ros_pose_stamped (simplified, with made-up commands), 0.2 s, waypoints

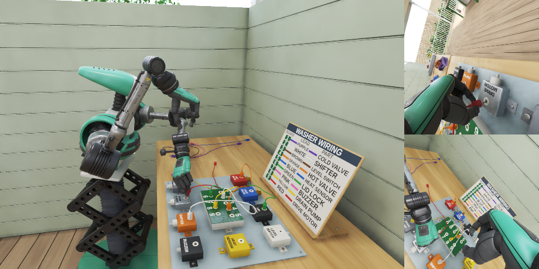R 417 -388 378, 1 0 -100, 85 52 1, 15, tips 15 26 125, 15 68 125, 7 44 74, -10 40 66, -21 39 59. L 412 -313 73, 40 -13 -91, 32 95 1, 1, tips 16 -36 124, 17 -59 125, 7 -45 63, -10 -43 56, -22 -42 51. Base. Camera 465 -1147 594, 1 95 -32, 100 -1 0
right_pose: {position: {x: 0.4169, y: -0.3879, z: 0.3780}, orientation: {x: 0.488, y: 0.873, z: 0.003, w: 0.004}}
right_gripper: {position: 0.0154}
right_thumb: {thumb_x: 0.0148, thumb_y: 0.0256, thumb_z: 0.1247}
right_index: {index_x: 0.0152, index_y: 0.0680, index_z: 0.1253}
right_middle: {middle_x: 0.0065, middle_y: 0.0440, middle_z: 0.0739}
right_ring: {ring_x: -0.0100, ring_y: 0.0404, ring_z: 0.0662}
right_little: {little_x: -0.0215, little_y: 0.0394, little_z: 0.0593}
left_pose: {position: {x: 0.4121, y: -0.3129, z: 0.0727}, orientation: {x: 0.161, y: 0.963, z: -0.031, w: 0.212}}
left_gripper: {position: 0.0014}
left_thumb: {thumb_x: 0.0161, thumb_y: -0.0358, thumb_z: 0.1240}
left_index: {index_x: 0.0166, index_y: -0.0592, index_z: 0.1250}
left_middle: {middle_x: 0.0068, middle_y: -0.0453, middle_z: 0.0630}
left_ring: {ring_x: -0.0100, ring_y: -0.0430, ring_z: 0.0556}
left_little: {little_x: -0.0220, little_y: -0.0419, little_z: 0.0506}
base: {forward: 0.0000, left: 0.0000, turn_left: 0.000}

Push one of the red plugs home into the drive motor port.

right_pose: {position: {x: 0.4162, y: -0.3882, z: 0.3772}, orientation: {x: 0.493, y: 0.870, z: 0.001, w: 0.001}}
right_thumb: {thumb_x: 0.0149, thumb_y: 0.0256, thumb_z: 0.1247}
right_index: {index_x: 0.0151, index_y: 0.0677, index_z: 0.1253}
right_middle: {middle_x: 0.0065, middle_y: 0.0439, middle_z: 0.0737}
right_ring: {ring_x: -0.0100, ring_y: 0.0404, ring_z: 0.0657}
right_little: {little_x: -0.0208, little_y: 0.0395, little_z: 0.0587}
left_pose: {position: {x: 0.4141, y: -0.3149, z: 0.0687}, orientation: {x: 0.158, y: 0.964, z: -0.031, w: 0.212}}
left_gripper: {position: 0.0000}
left_thumb: {thumb_x: 0.0178, thumb_y: -0.0516, thumb_z: 0.1182}
left_index: {index_x: 0.0188, index_y: -0.0430, index_z: 0.1189}
left_middle: {middle_x: 0.0068, middle_y: -0.0446, middle_z: 0.0636}
left_ring: {ring_x: -0.0104, ring_y: -0.0424, ring_z: 0.0558}
left_little: {little_x: -0.0216, little_y: -0.0419, little_z: 0.0505}
base: {forward: 0.0001, left: 0.0004, turn_left: 0.000}
